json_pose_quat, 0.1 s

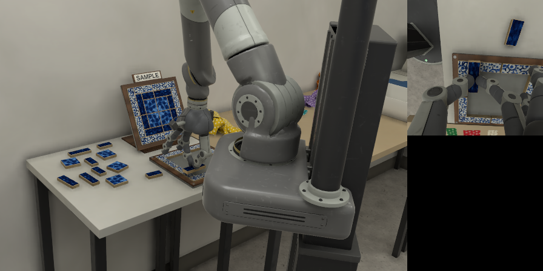R 268 -347 861, 0 1 -100, 78 -62 0, 2, tips 0 -14 176, 30 107 170, 0 11 179, -30 106 170. Base. Camera 53 917 1482, 14 -91 -39, -98 -17 6
{"arm": {"position": [0.268, -0.347, 0.861], "rotation": [0.002, -0.901, -0.433, -0.003], "gripper": 0.002, "thumb": [0.000, -0.014, 0.176], "index": [0.030, 0.107, 0.170], "middle": [0.000, 0.011, 0.179], "ring": [-0.030, 0.106, 0.170]}, "base": [0.000, 0.000, 0.000]}

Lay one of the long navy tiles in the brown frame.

{"arm": {"position": [0.250, -0.370, 0.860], "rotation": [0.000, -0.904, -0.428, -0.002], "gripper": 0.000, "thumb": [0.000, -0.010, 0.175], "middle": [0.000, 0.005, 0.176]}}
